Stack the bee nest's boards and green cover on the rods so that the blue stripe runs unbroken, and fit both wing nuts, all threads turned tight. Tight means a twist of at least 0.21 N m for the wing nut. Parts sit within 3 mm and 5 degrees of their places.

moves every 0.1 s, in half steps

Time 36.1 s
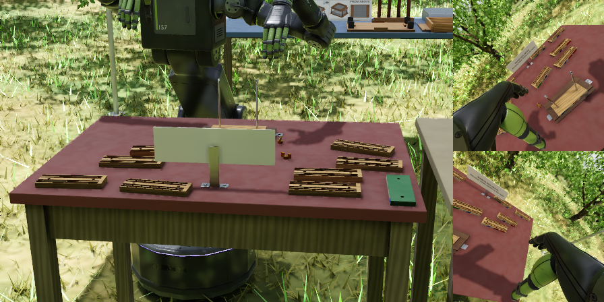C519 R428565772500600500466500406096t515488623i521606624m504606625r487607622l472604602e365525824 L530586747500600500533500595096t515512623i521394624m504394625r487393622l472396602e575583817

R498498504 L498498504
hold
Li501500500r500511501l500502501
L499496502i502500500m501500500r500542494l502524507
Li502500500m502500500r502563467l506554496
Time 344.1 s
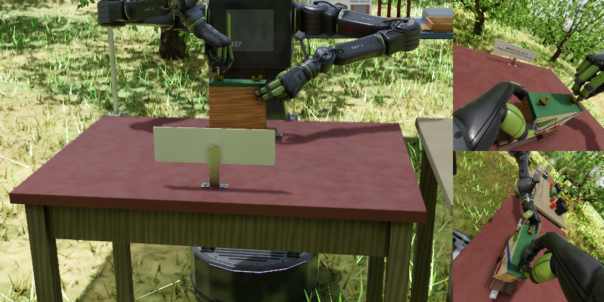C519 R488597745499600501597501478013t515532625i524560625m507561625r490540566l478539560e404559791 L521615738415550517519500598049t515485624i524421626m506422625r490457556l478458550e638579779

R498498504498398499500
R499498502498396499500
R497502501500402500500e563514444
R497516501500418500500
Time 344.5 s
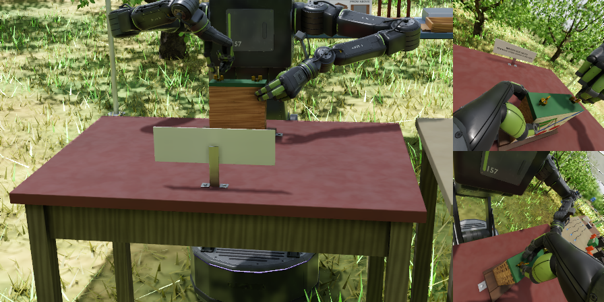C519 R487598745500600501587499549013t515532625i524560625m507561625r490540566l478539560e415566780 L521615738415550517519500598049t515485624i524421626m506422625r490457556l478458550e638579779

R497524501500452500500 Lt500465490i498522495
R499520502499506502500
R500512504499556502500e457494533
R500504504499590502500
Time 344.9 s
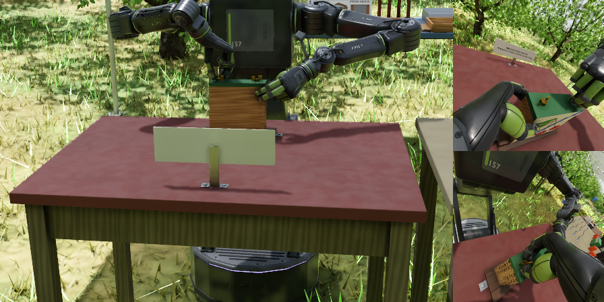C519 R488602745499600501593500536013t515532625i524560625m507561625r490540566l478539560e414567780 L521615738415550517519500598049t515485624i525421625m506422625r490457556l478458550e638579779

R498498504498598499500
R499498502498584499500
R499498502499562497500m499497499
R498498499499532497500t506503500m498495499
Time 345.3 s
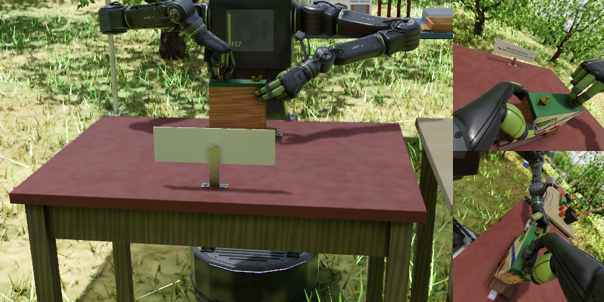C519 R488602745500600500598500483018t509530625i524560625m508565626r490540566l478539560e405565790 L521615738415550517519500598049t515485624i525421625m506422625r490457556l478458550e638579779

Rt508504499m498494498
Rt510504499m498493498
Rt511505499m498492497
Rt512505499
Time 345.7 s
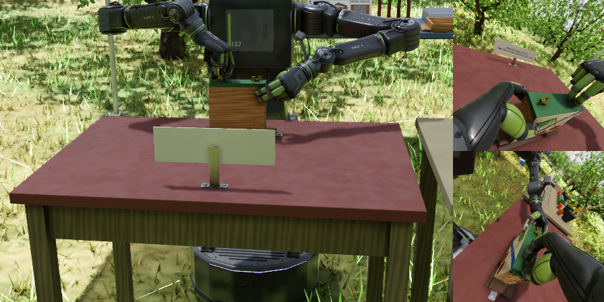C519 R488602745501600500598499482017t510530624i524560625m507564626r490540566l478539560e404565790 L521615738415550517519500598049t515485624i525421625m506422625r490457556l478458550e638579779

R497498501499504502500m498491497
R498498499499510502500t512506499
R500498500499514502500m499490497
R497498501500518500500t511507499
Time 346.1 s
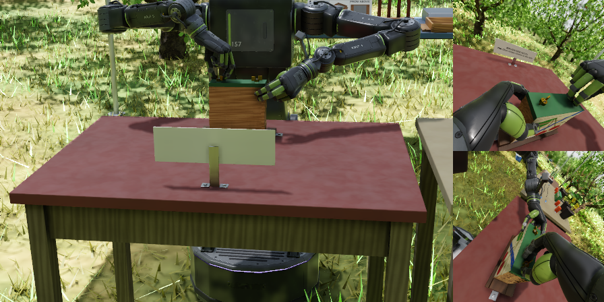C519 R488602745500600500597500475017t512530625i524560625m506563626r490540566l478539560e404564790 L521615738415550517519500598049t515485624i525421625m506422625r490457556l478458550e638579779

R496498500500516500500t512508499e493486510
R495498502500510500500m498490496
Rt513509498m498489496
Rt514510497m498488495
hold
R496498500499506502500t515511497
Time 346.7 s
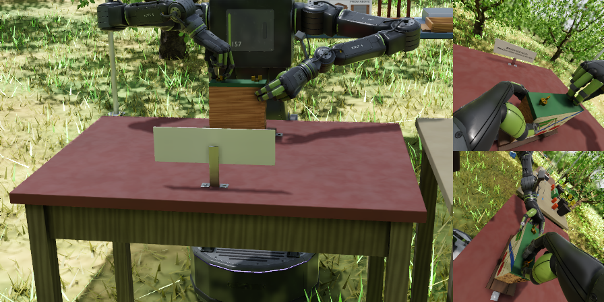C519 R488602745501600501596500471017t512530625i524560625m507564627r490540566l478539560e403562792 L521615738415550517519500598049t515485624i525421625m506422625r490457556l478458550e638579779

R498498499499514502500t516511497m498487494
R498500499499522502500t516512497m498486494
R496498500500526500500t518513497m498486494
R496498500500526500500m498485493
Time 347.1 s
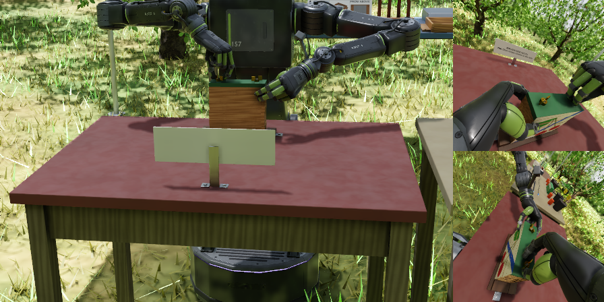C519 R489602745500600501592500461018t509529625i524560625m507564627r490540566l478539560e403561792 L521615738415550517519500598049t515485624i525421625m506422625r490457556l478458550e638579779

Rt521515496
R494500499497510501500t523516496
Rt525517495m498483492
Rt526517495
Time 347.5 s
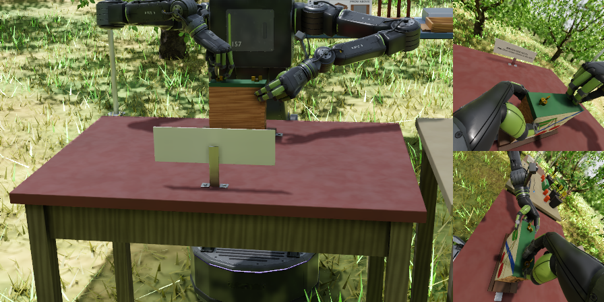C519 R489602745501600500590499456018t508529625i524560625m507564627r490540566l478539560e402561793 L521615738415550517519500598049t515485624i525421625m506422625r490457556l478458550e638579779

R494498499499504502500t527511495i500507500m497489492 Lt500475495i498516498m500513497
R494498499499492502500t528497496i500519500m496501494 Lt500493499i499505499m500504499
R494498499499480502500t530481497i500525501m494516496 Lt500501500i500499500m500499500
R496494498500476500500t518471499i500529500m494529498 Lt499504500i500497500m500497500
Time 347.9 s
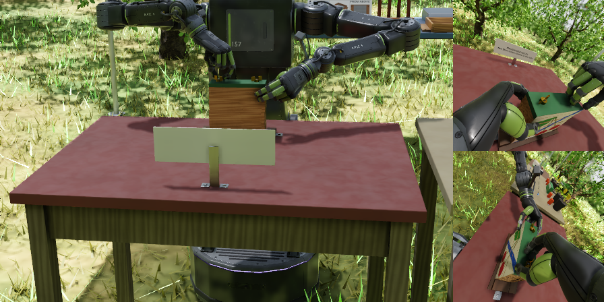C519 R488603745500600501594500465033t534525622i524578626m504569622r490540566l478539560e403562792 L521615738415550517519500598052t516485624i525418625m506419626r490457556l478458550e638579779

R497490501498476499500t488471503i500520500m495529499 Lt499507500i500497500m500496500
R498484504498476499500t482482502i500513499m502520501 Lt500514500i499487500m500487500r500502503l500501501
R498474504500474500500t482490500m505509502 Lt500510500i499487500m500487499r500502506l501502505
R499466502500466500500t490496500 Lt500505500i499493499m500494499r500501504l501503505
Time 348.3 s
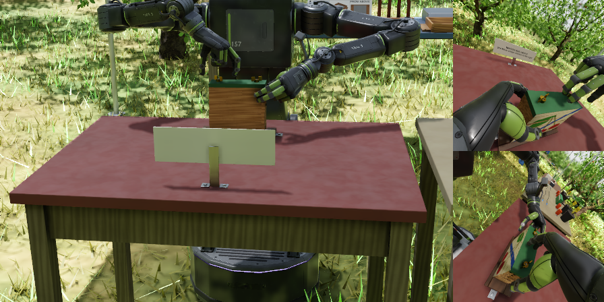C519 R487599745500600500599500483088t520496625i524599625m503600624r490540566l478539560e404563790 L521615738415550517519500598075t515497624i524406626m506408626r490459559l478459552e638579779

R499466502500470500500 L503496499i499503500m500501500r500500503l501501506
R501474503500506500500m501500501e501480503 L517488497i500505500r500500502
R501484503499546502500e485472522 L531476495m500502500l500500503
R501492503499572502500e479458534 L540466495498498490500r500500502
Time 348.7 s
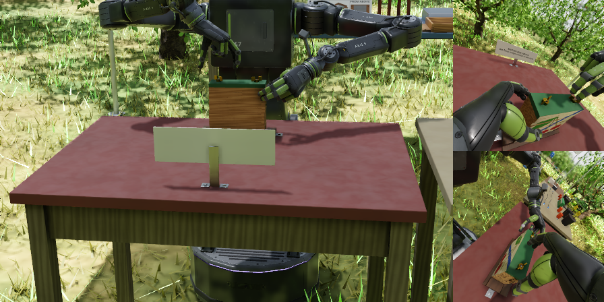C519 R488594745500600500598500479091t515494625i524600625m506601625r490540566l478539560e405560790 L524613737415550517519500598074t515498624i524409625m506409625r490459563l479461558e640576782

R501498503500584500500e483450534 L545460495496498480500r500500502
R501498503501580498500 L536454495494500466500r500500502l500500501
R500498500501570498500 L521450499493500450500r500500502
R496498498504552493500 L502450505491500440500
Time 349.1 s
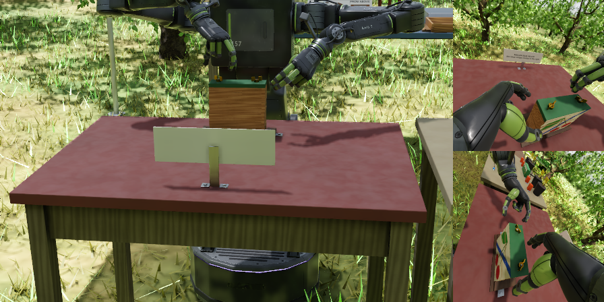C519 R488594745500600500571500429091t515494625i524600625m506600625r490540566l478539560e403550795 L533604736430570513518499598074t515498624i524409625m506409625r490459565l478461559e641565784

R489496499506532483500 L490450506490500437500r500501501
R478496500508526470500 L471448510491498436500
R470494503511530459500e457532552 L450448511491498436500e387384416
R467494504513536451500e456536563 L433460514490498439500e358380422
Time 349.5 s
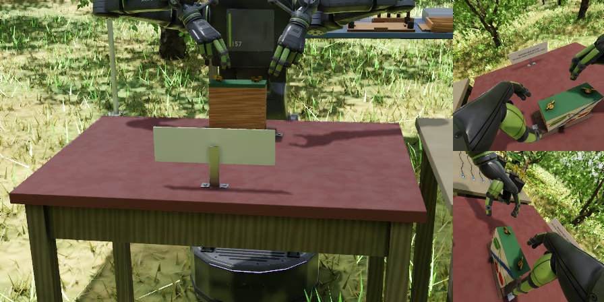C519 R485593745522598504550493414091t515494625i524600625m506600625r490540566l478539560e397554803 L530594736470595506515499599074t515498624i524409625m506409625r490460566l478461559e625546769

R466494506514538449500 L424476514490498444500e341396438
R467498504514540449500 L441498511494498462500
R470502503514540449500 L470520507496500480500
R473510505516538450500 L494522504499500493500
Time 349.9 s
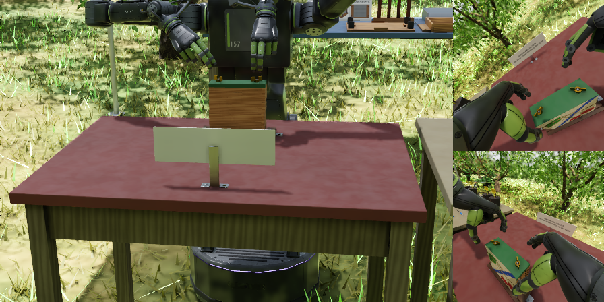C519 R479592745559581501518488402091t515494625i524600625m506600625r490540566l478539560e389563818 L518593738500600500513500599074t515498624i524409625m506409625r490460566l479461559e599531760

R476520504517538448500
R476540504513538451500 L504500502
R478562505512534457500
R484564506509522469500
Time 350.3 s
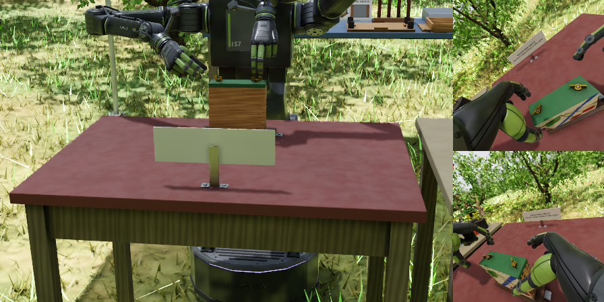C519 R474600746583555488487497401091t515494625i524600625m506600625r490540566l478539560e386572830 L518595739500600500513500599074t515498624i524409625m506409625r490460566l479461559e598531759

R494550504504510487500
R502528501502504496500
R504510500
R502500501
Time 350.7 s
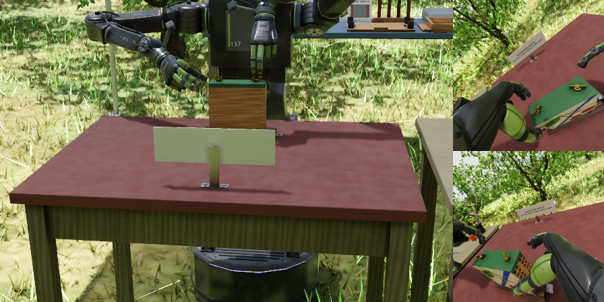C519 R473608746586550485483501402091t515494625i524600625m506600625r490540566l478539560e385575832 L518595738500600500513500599074t515498624i524409625m506409625r490460566l479461559e598531759

hold
hold
hold
R504498502
R504498500 L505498503
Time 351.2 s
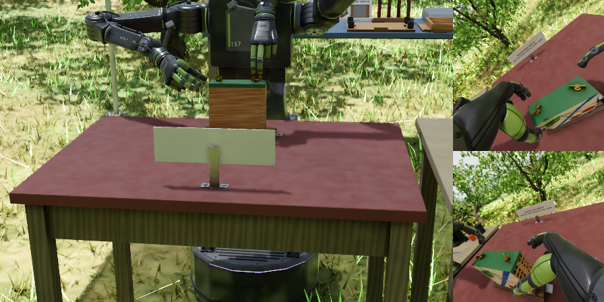C519 R473608746585550485483500402091t515494625i524600625m506600625r490540566l478539560e385575832 L518595738500600500513500599074t515498624i524409625m506409625r490460566l479461559e598531759

R504498500
hold
hold
R516506499i500497500m500498500 Lt500497500i500503500m500502500
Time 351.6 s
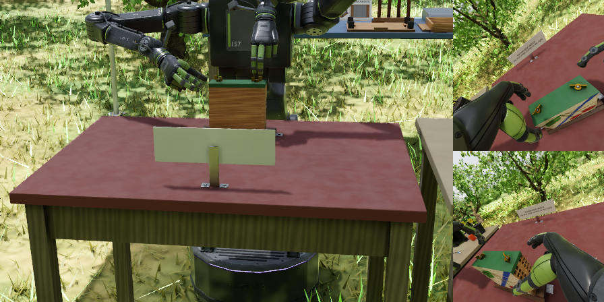C519 R474608746585550485483500402091t515494625i524600625m506600625r490540566l478539560e385575831 L519595739500600500513500599074t515498624i524409625m506409625r490460566l479461559e599531759

R530514497t500510500i500487500m500488500 Lt500487500i500512500m500512500
R539520497i500487500 Li500512500m500512500
R541522498t500509499i500488500m500488500 Lt500488500i500512500m500512500
R537520498t500507499i500488500m500488500e512522466 Lt500490500i500512500m500512500
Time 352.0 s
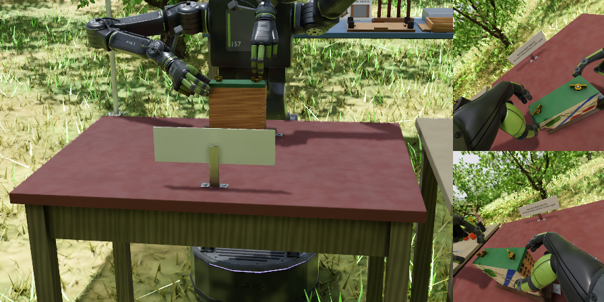C519 R481612744585550485483500401068t515504625i524586625m506588625r490540566l478539560e387581825 L519595738500600500513500599049t515485624i524422625m506421625r490460566l479461559e599531759

R530514499t500510499i500488500m500488500e509514473 Lt500491500i500512500m500512500
R518506500t500511500i500488500m500488500e505510485 Lt500491500i500512500m500512500
Rt500511500i500502500m500501500e503508495 Lt500490500i500505500m500507500
R505500504500498500500t500506500i499497500m500498499 Lt500490500i500506500m500505500
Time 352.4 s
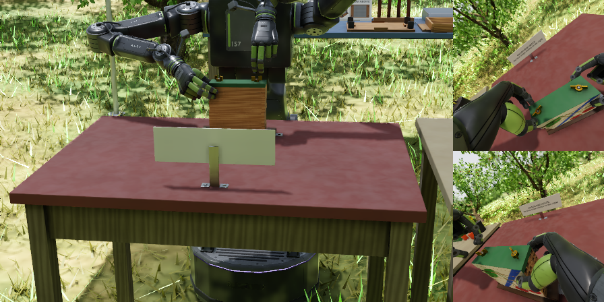C519 R484614744585550485482500402052t515511624i524578626m506579626r490540566l478539560e388583821 L519595738500600500513500599023t515474624i524435626m506435625r490460566l479461559e598531759

Rt501519498i499489498m500490497r500500497l501501498 L504498502t501498499i499503499m500502499
Rt502529494i498479496m500481495 Lt501488496i499510497m500508497r500499498l500500498
Rt502533492i498478495m500480494r500500497l501501497 Lt500496499i499502499m500502499r500499500l501500500
Rt502535491i497478496m499479494r500500497l501500497 Lt501485496i499506499m500506498r500500498l501500499
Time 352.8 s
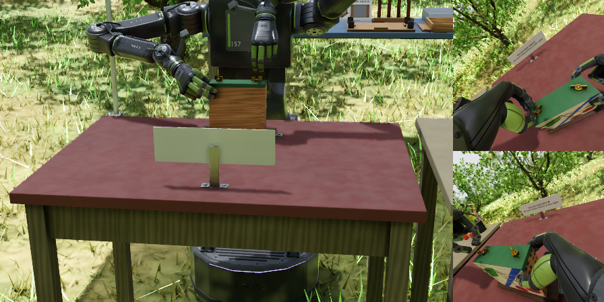C519 R485614744585550485483500401050t515514625i524578625m506579625r490540563l479540557e388583821 L519595738500600500513500599006t515463622i523443624m506442623r490459565l479461558e599532759

Lt503478491i498509497m499509496r500500497l501500497
Rr500500497l500500498 Lt500502501i500499501m500500501r500500501l500500501
Rr500500497l500500498 L502498501t499513504i501494502m500494503
L502502496500494500500t499513505l500500502
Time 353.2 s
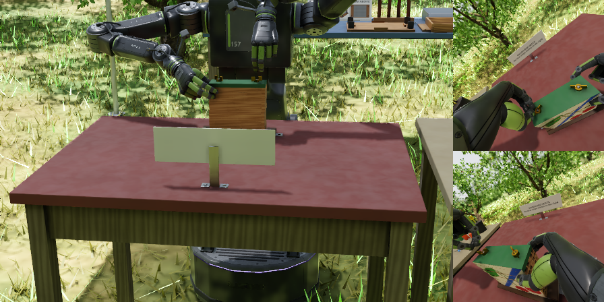C519 R485614744585550485483500401049t515514625i524578626m506579625r490540560l479540554e388583821 L519595738500600500513500599003t516460622i523442625m506443624r491460565l479461559e599532759

Rm500480494r500501497l500501498 L501510494500488500500i501497501l500500501
L500516496
L500520500
R505502504r500501499l500501498 L504522502
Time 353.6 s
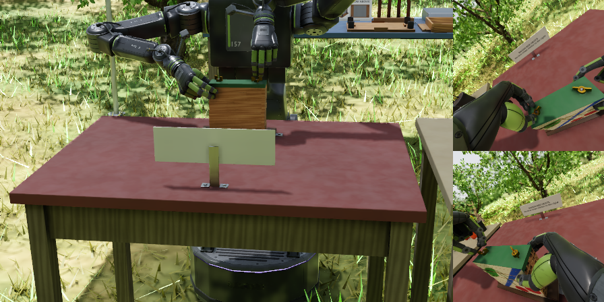C519 R484614744586550485483500401049t515514625i524578626m506579625r490541557l478541552e388583821 L518598737500600500508500600013t515467625i524439626m506439625r490459566l479461560e596533758

R503506504 L504520502
L502512501
Rr500501499
hold
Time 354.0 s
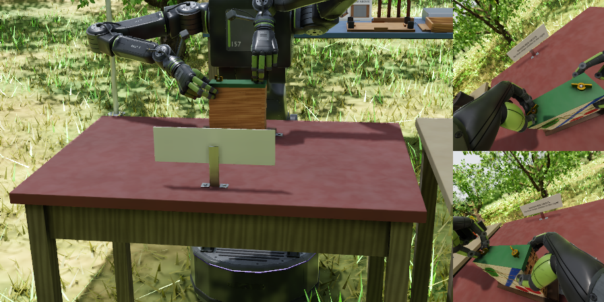C519 R484614744586550485483499401049t516514625i524578626m506579625r490542556l478541551e388584821 L518601737500600500508500600013t515467625i524439626m506439625r490459566l479461560e596534757

hold
L502496501499524502500e523504507
L502496501499552502500
L503498499499574502500
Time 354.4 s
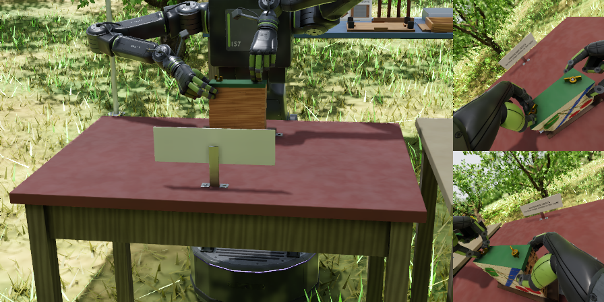C519 R484614744586549485483499401049t516514625i524578626m506579625r490543556l478541551e388584821 L518601737501600501533499594013t515467625i524439626m506439625r490459566l479461560e601536758

L501498498498588504500e572542517
L503496499497582505500
L502494501498564504500
L501496503499538502500t496498499i500503499
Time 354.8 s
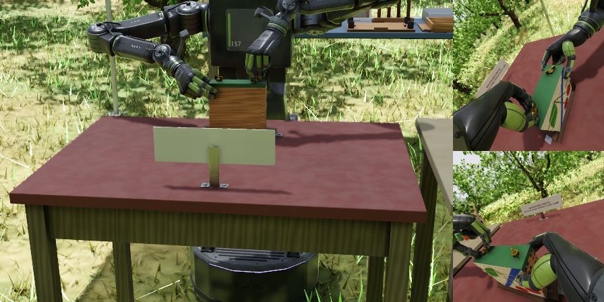C519 R485614744586550485483499401049t516513625i524577626m506578625r490543556l478541551e388583821 L519601736500600500577500564017t521470625i523436626m506439625r490459566l479461560e614544761

hold
Lt491496498i501505498
Lt490496498
L500496504500502500500t489495498
L500496504500510500500t492494498i501504499m500501500
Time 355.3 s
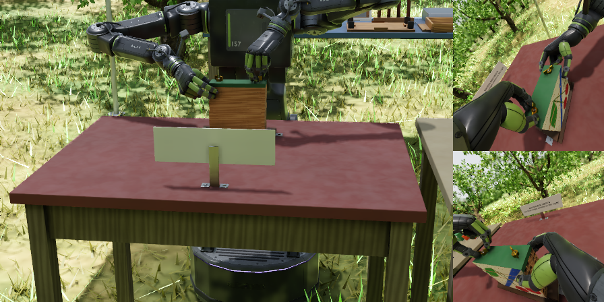C519 R485614744586550485483499401049t516513625i524577626m506578625r490543556l478541551e388583821 L518602736500600500578500562017t521470625i523437626m506439625r490459566l479461560e614545761

L499496502499516502500t495489497i500506499m500504499r500500498l500500498
L499496502499512502500t495482494i500509497m500507497r500500497
Lt495479493i499511496m500507496l501500497
Lt494482494i500510497m500504498r500500497
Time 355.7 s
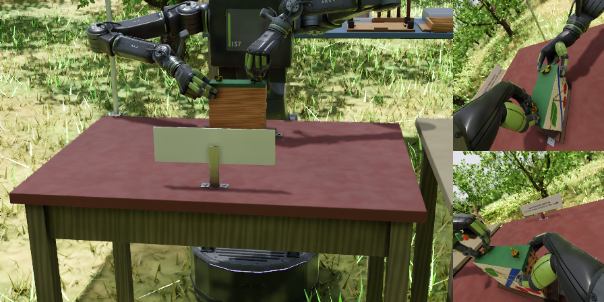C519 R484614744586550485483499401049t516513625i524577626m506578625r490543556l478541551e388583821 L519602736499600500582500557011t523467624i523436626m506446622r491459563l479461558e615546761

Rt502536490m500482495 Lt494484495m500501500r500500497l501499497
Rt501529494i498483497m500485497 Lt495486495i500509497m500499501l500500498
Rt500511499i499494499m500494499 L499496506500492500500t493495499i501502500m500490503r499500500l500500499
R505504504t500499500i500501500m500501500 L499496506501478498500t492516502i502484502m500477505r499500502l500500502e488480501
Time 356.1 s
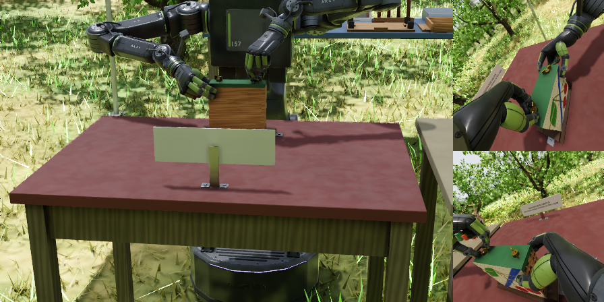C519 R484614744585550485483499401050t516513625i524577626m506578626r490543556l478541551e388583821 L519602736499600500581501559012t523467624i522436626m506444623r490460561l479461555e615546761

Rt500497500i500503500m500503500 L499494506501472498500t492532501i501475501m500466503r500500502l500501503
Rt500495500i500504500m500504500 L500492504501472498500t494535499i501469498m500468500r500500502
Rt499486499i499514499m500514499r500498503l500499501 L503486504501474498500t498523498i500481497r500500502l500500502
Rt499486500i499518499m500520499r500498506l501498505 L504478502501476498500t499509499i500492499r500500502
